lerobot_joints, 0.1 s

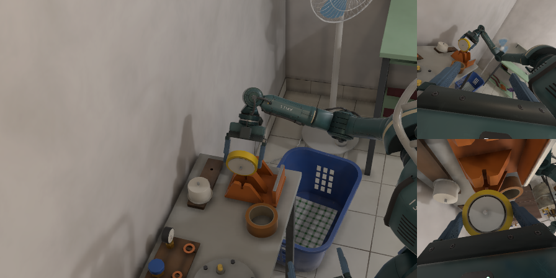R joints 38 44 -7 73 -98 100 105, 524 -361 152, 19 63 -76, -97 22 -6, 100. L joints 7 43 -3 129 -61 62 -32, 343 105 292, 7 -99 -7, -94 -9 32, 110. Torso joints 408. Base. Camera 461 837 1408, 10 -72 -69, -99 -5 -9
{"right_j1.pos": 37.6, "right_j2.pos": 43.8, "right_j3.pos": -6.7, "right_j4.pos": 73.3, "right_j5.pos": -98.0, "right_j6.pos": 99.7, "right_j7.pos": 105.4, "right_grip.pos": 91, "left_j1.pos": 7.3, "left_j2.pos": 43.3, "left_j3.pos": -3.4, "left_j4.pos": 128.6, "left_j5.pos": -61.4, "left_j6.pos": 61.7, "left_j7.pos": -32.1, "left_grip.pos": 100, "t1.pos": 408.4, "forward.pos": 0.0, "left.pos": 0.0, "turn_left.pos": 0.0}

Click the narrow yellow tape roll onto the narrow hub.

{"right_j1.pos": 35.7, "right_j2.pos": 43.3, "right_j3.pos": -4.8, "right_j4.pos": 72.5, "right_j5.pos": -96.1, "right_j6.pos": 98.6, "right_j7.pos": 108.4, "right_grip.pos": 78, "left_j1.pos": 7.3, "left_j2.pos": 43.3, "left_j3.pos": -3.3, "left_j4.pos": 128.6, "left_j5.pos": -61.4, "left_j6.pos": 61.7, "left_j7.pos": -32.1, "left_grip.pos": 100, "t1.pos": 408.4, "forward.pos": 0.0, "left.pos": 0.0, "turn_left.pos": 0.0}
